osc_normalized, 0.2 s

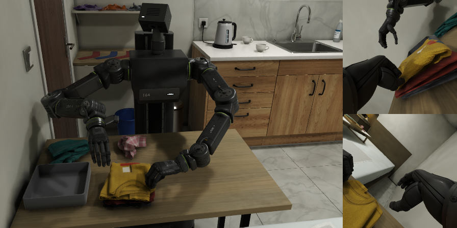R 621 -243 928, 42 7 -91, 89 16 42, 46, tips 12 11 105, 18 68 105, 3 69 105, -10 69 103, -23 71 91. L 613 -95 818, 10 -55 -83, -15 81 -56, 0, tips 12 -36 102, 14 -49 105, 4 -47 105, -10 -43 102, -23 -44 92. Base. Camera 1476 -182 1489, -89 16 -42, 16 99 2

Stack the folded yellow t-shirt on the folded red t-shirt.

[0.000, 0.000, 0.000, 0.000, 0.000, 0.000, -0.13, 0.000, 0.000, 0.000, 0.000, 0.000, 0.000, 0.000, 0.000, 0.000, 0.000, 0.000, 0.000, 0.000, 0.000, 0.000, 0.004, -0.003, 0.025, 0.000, 0.000, 0.000, 1.00, 0.000, 0.000, 0.000, 0.000, 0.000, 0.000, 0.000, 0.000, 0.000, 0.000, 0.000, 0.000, 0.000, 0.000, 0.000, 0.000, 0.000, 0.000]
